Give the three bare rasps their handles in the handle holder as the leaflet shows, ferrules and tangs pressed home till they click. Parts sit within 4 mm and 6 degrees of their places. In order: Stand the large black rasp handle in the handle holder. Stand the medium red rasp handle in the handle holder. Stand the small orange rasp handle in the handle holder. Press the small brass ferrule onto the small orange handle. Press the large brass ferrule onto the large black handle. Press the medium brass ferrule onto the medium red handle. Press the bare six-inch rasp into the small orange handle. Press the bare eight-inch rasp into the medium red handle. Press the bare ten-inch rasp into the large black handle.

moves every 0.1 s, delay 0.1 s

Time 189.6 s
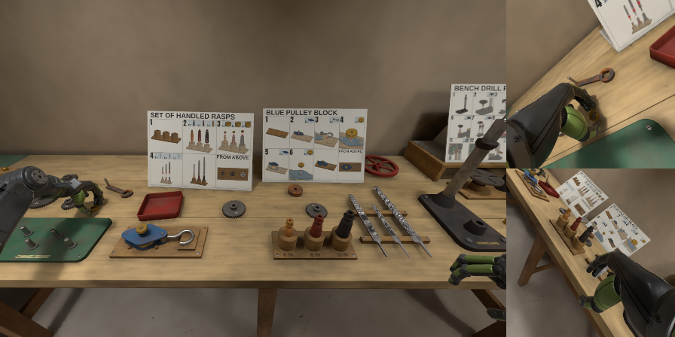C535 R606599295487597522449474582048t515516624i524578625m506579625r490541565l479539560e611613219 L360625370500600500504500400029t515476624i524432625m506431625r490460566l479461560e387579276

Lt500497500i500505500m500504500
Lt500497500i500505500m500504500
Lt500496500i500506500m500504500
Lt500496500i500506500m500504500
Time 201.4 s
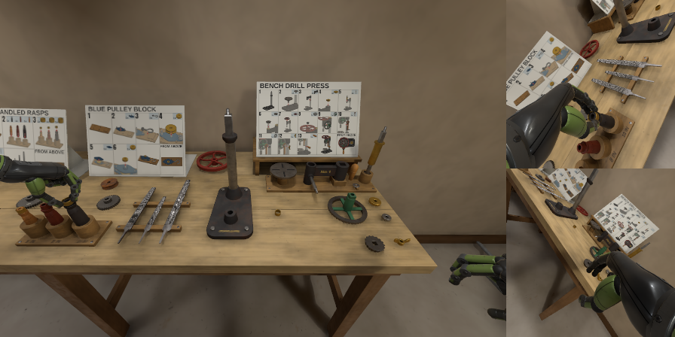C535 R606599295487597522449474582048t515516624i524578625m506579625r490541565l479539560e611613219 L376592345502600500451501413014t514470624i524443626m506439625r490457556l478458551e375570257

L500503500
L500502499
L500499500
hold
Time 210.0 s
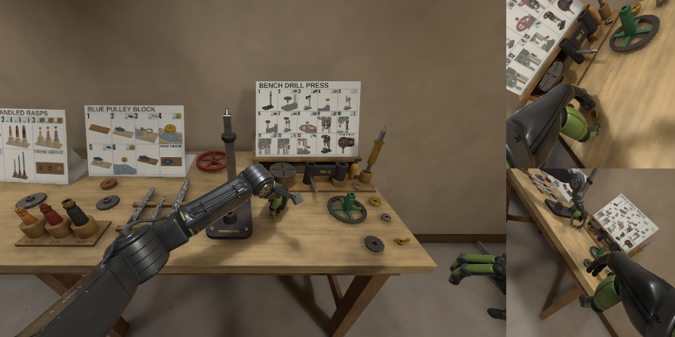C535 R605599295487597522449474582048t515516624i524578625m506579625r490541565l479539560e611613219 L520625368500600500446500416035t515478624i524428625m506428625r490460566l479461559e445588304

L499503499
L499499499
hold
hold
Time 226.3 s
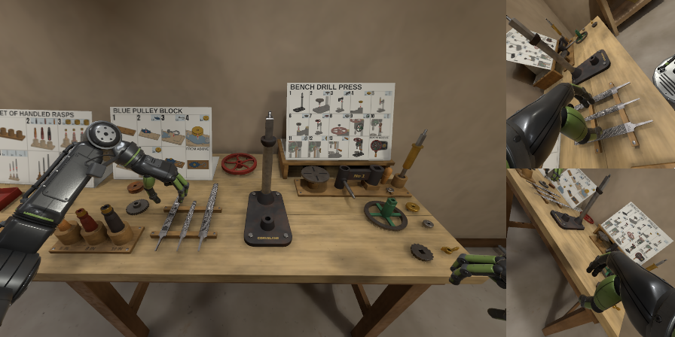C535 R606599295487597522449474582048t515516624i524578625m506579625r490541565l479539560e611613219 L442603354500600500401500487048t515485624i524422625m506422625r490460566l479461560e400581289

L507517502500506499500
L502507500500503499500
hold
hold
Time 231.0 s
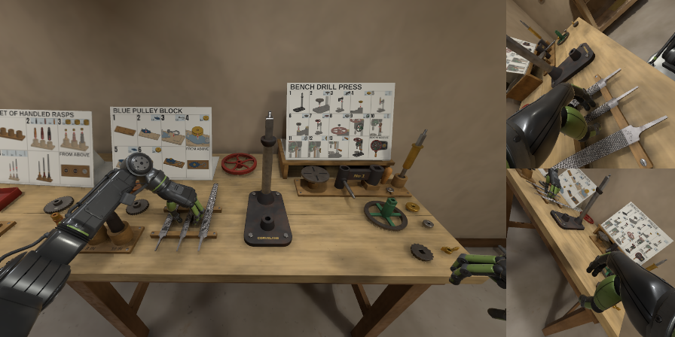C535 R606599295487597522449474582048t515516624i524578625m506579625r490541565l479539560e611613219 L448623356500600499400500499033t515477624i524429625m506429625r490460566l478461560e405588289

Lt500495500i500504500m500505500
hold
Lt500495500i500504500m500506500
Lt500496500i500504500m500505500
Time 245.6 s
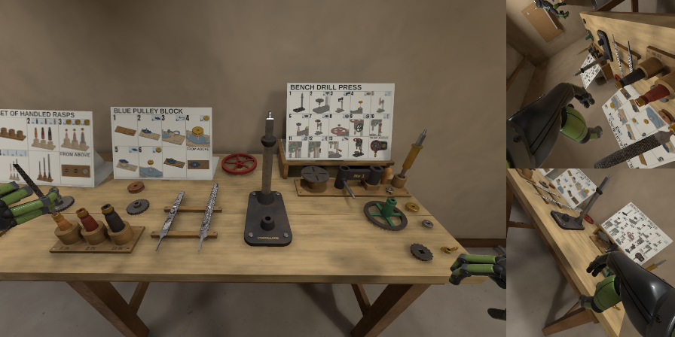C535 R606599295487597522449474582048t515516624i524578625m506579625r490541565l479539560e611613219 L391569328507526596400501507047t515484625i524422625m507422625r490460566l479461559e382601237

L538482524484505498500
L533488524485504499500
L528492524486503499500
L525497524487502500500
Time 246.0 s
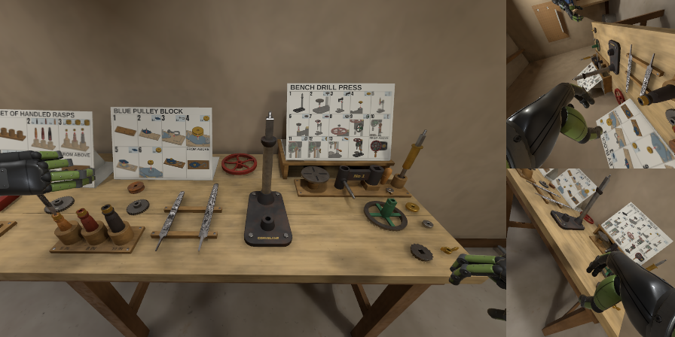C535 R606599295487597522449474582048t515516624i524578625m506579625r490541565l479539560e611613219 L407563338514549586401506512047t515484625i524422625m507422625r490460566l479461559e374581245

L523502526487501500500e507489539
L524506528486501500500e516499549
L526511531484501501500
L524517531483501502500
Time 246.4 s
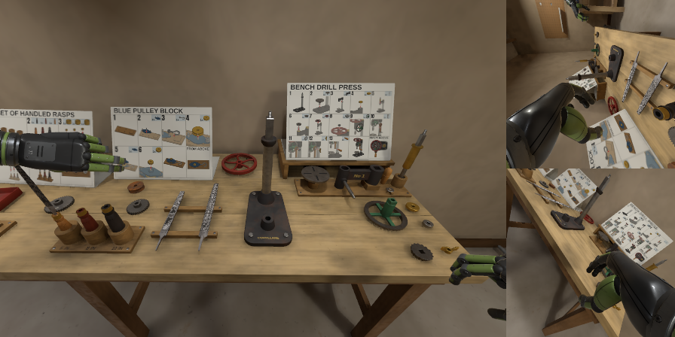C535 R606599295487597522449474582048t515516624i524578625m506579625r490541565l479539560e611613219 L418566350515569571401509512047t515484625i524422625m507422625r490460566l479461559e379578264

L522522529482500503500
L519525525482499503500
L515528521482499503500
L512531517483498504500
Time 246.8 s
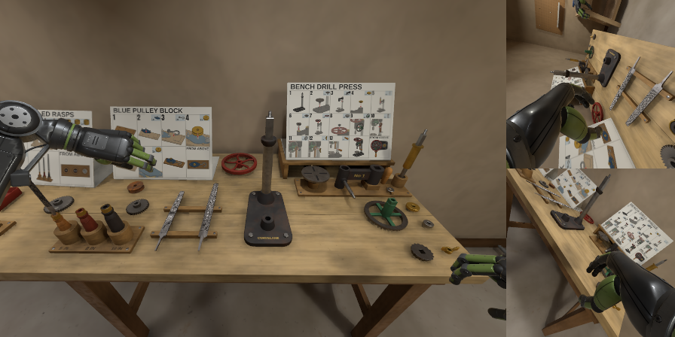C535 R606599295487597522449474582048t515516624i524578625m506579625r490541565l479539560e611613219 L426576360513584552401509510047t515484625i524422625m507422625r490460566l479461559e389575281

L509533513483497504500
L506534508483497504500
L504535504483496504500
L503534500483496503500
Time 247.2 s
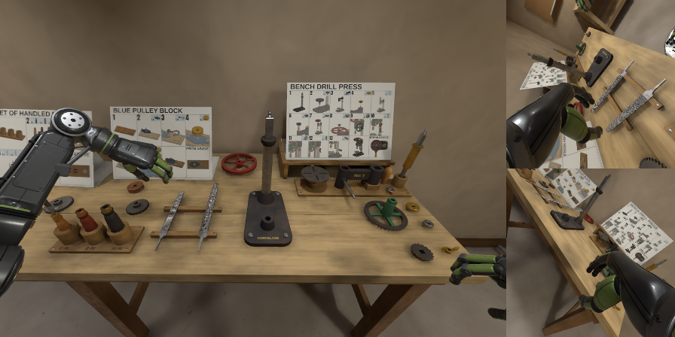C535 R606599295487597522449474582048t515516624i524578625m506579625r490541565l479539560e611613219 L429592364506596528400505504047t515484625i524422625m507422625r490460566l479461559e397575289

L501532495483496503500
L500528492485496503500
L499523492489496503500
L499516494493498502500
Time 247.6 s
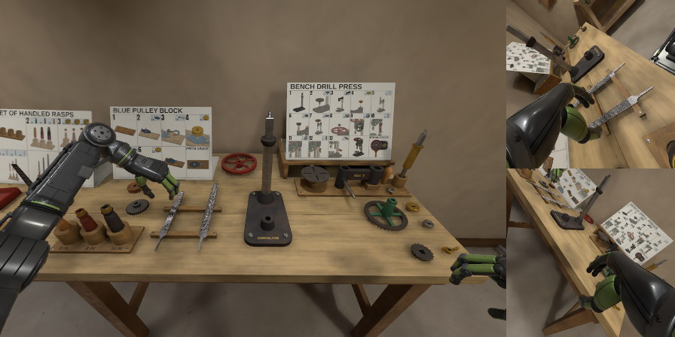C535 R606599295487597522449474582048t515516624i524578625m506579625r490541565l479539560e611613219 L429607361501600503400501496047t515484625i524422625m507422625r490460566l479461559e401577291

L500506497496499501500
L500500499
hold
hold
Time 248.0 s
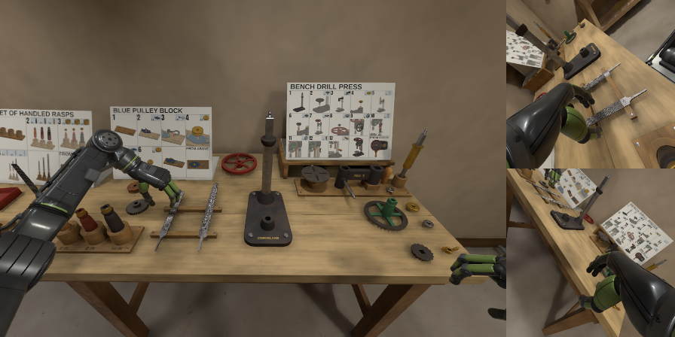C535 R606599295487597522449474582048t515516624i524578625m506579625r490541565l479539560e611613219 L429609360500600499400500495047t515484625i524422625m507422625r490460566l479461559e402578292

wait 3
L499499499
hold
hold
L503507500500501500500t500495500i500503500m500503500
L506515501500502500500i500505500m500505500
L507520501500502500500
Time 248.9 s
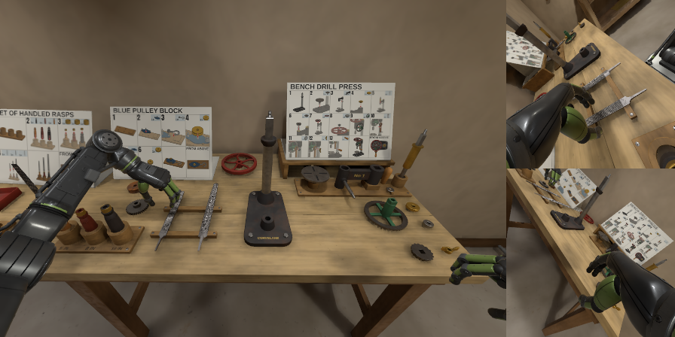C535 R606599295487597522449474582048t515516624i524578625m506579625r490541565l479539560e611613219 L430612361500600499400500497041t515481625i524424625m507425625r490460566l479461559e403579292

L505522501501502500500t500497499i500501500m500501500
L503521501501502500500t500492499i500502500m500503500r500500499l500500499
L502516500t500497500i500501500m500501500r500500501l500501500
L501509499t500494499i500504500m500504499r500500499l500500499
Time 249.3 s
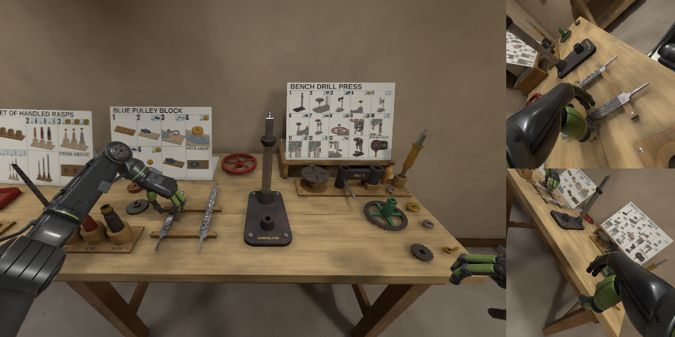C535 R606599295487597522449474582048t515516624i524578625m506579625r490541565l479539560e611613219 L432621361500600500400500499032t515475624i524427625m507428625r490460565l479461559e405583292

Lt500504500i500501500m500499500r500500501l500500501
hold
Li500498500
L499500500i500499500
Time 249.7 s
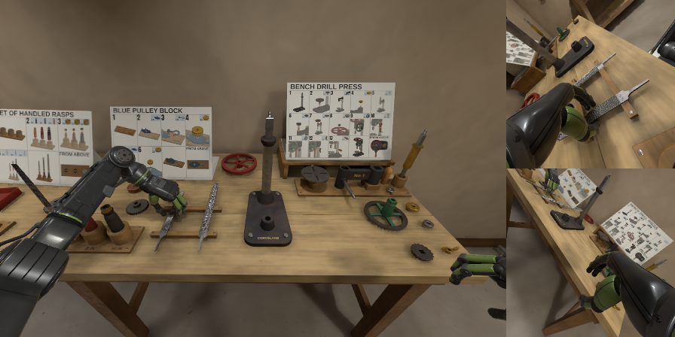C535 R606599295487597522449474582048t515516624i524578625m506579625r490541565l479539560e611613219 L432622361500600500400500499035t515478624i524428625m507427625r490460566l479461560e405583292

L499502500
L500503499
L500504499
L499504499
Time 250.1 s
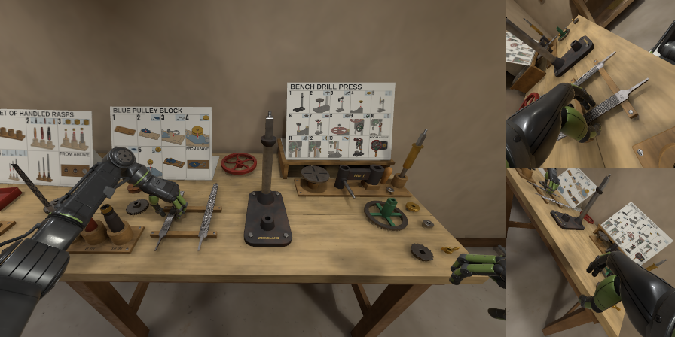C535 R606599295487597522449474582048t515516624i524578625m506579625r490541565l479539560e611613219 L432623361500600500400500499036t515479624i524427625m507427625r490460566l479461560e405584292

L499503499
L499503500
L500503500
L500502499
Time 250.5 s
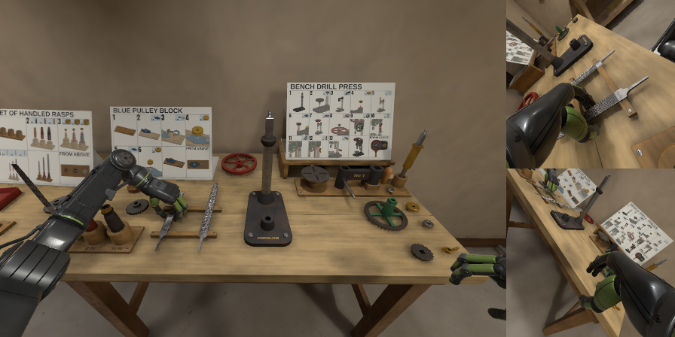C535 R606599295487597522449474582048t515516624i524578625m506579625r490541565l479539560e611613219 L432625361500600500400500499036t515479624i524427625m507427625r490460566l479461560e405584292

L500502499
L499499499
hold
hold
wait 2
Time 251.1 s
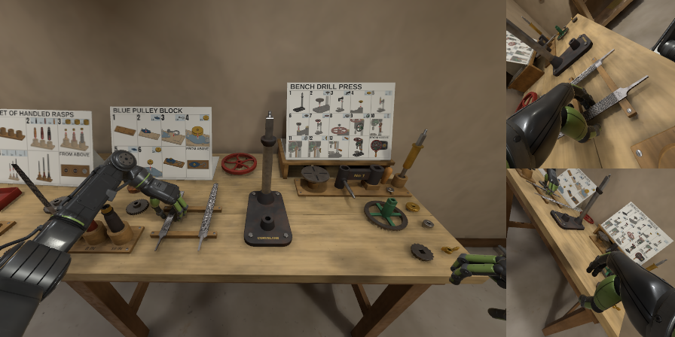C535 R606599295487597522449474582048t515516624i524578625m506579625r490541565l479539560e611613219 L432625361500600500400500499036t515479624i524428625m507427625r490460566l479461560e405584292

hold
L500497500
L500494500
L501493499
L501494499
L500496499
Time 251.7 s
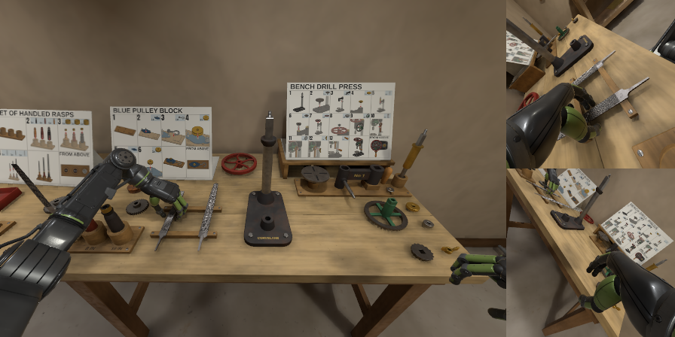C535 R606599295487597522449474582048t515516624i524578625m506579625r490541565l479539560e611613219 L433623361500600500400500499036t515479624i524428625m507427625r490460566l479461560e405584292

hold
hold
Lt500496500i500504500m500505500
hold
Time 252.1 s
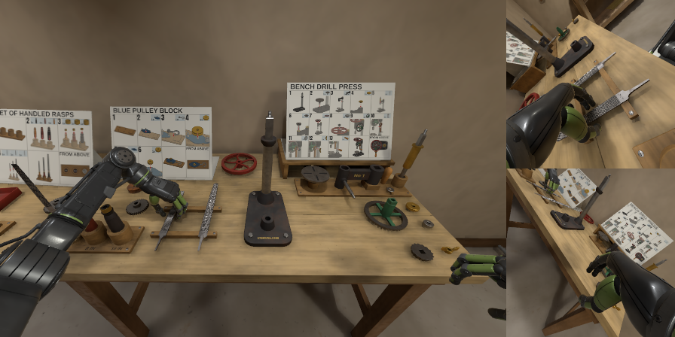C535 R606599295487597522449474582048t515516624i524578625m506579625r490541565l479539560e611613219 L433623361500600500400500499035t515478624i524429625m507428625r490460566l479461560e405583292

Lt500496500i500504500m500505500
Lt500497500i500504500m500505500
Lt500497500i500504500m500505500
Lt500497500i500504500m500505500
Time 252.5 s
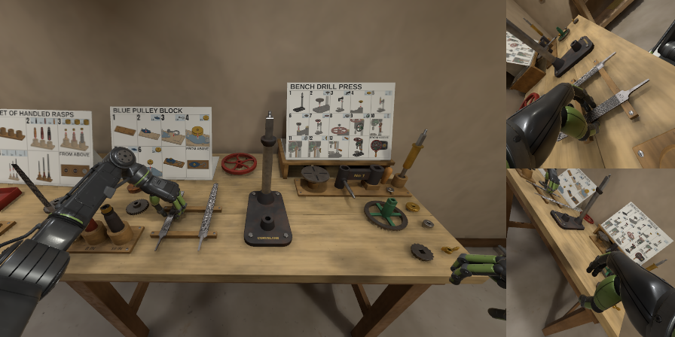C535 R606599295487597522449474582048t515516624i524578625m506579625r490541565l479539560e611613219 L433623361500600500400500499023t516473624i524435625m507435625r490460566l479461560e405584292

Lt499497500i500504500m499500500
Lt499497500i500504500m500499500
Lt500499500i500502500
Lt501496499i500502499m500504499r500500499l500500499
Lt501490497i499505498m500507498r500500497l500500497
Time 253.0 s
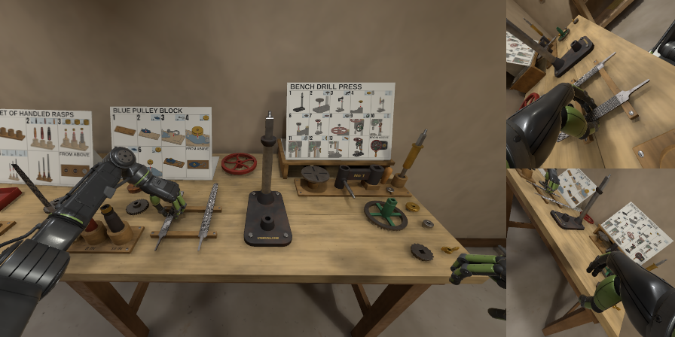C535 R606599295487597522449474582048t515516624i524578625m506579625r490541565l479539560e611613219 L433623361500600500400500499020t515471624i524437626m506436625r490460566l479461560e405584292

Lt501485496i499507498m499508497l501500497
Li499507498r500500497
Li499508498m500507497r500500497l501499498
Lr500500497l501500498
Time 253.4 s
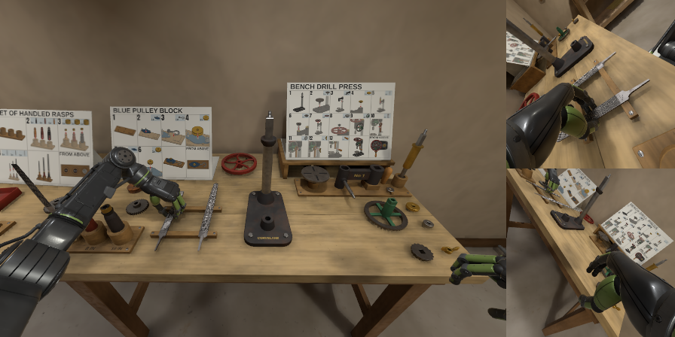C535 R606599295487597522449474582048t515516624i524578625m506579625r490541565l479539560e611613219 L433623361500600500400500499017t515470624i524438625m506438625r490460562l479460556e405584292

Lr500500497l500500498
Lt501486496r500500497l500500498
L499497500
L499487500m499507498r500499497l500499498
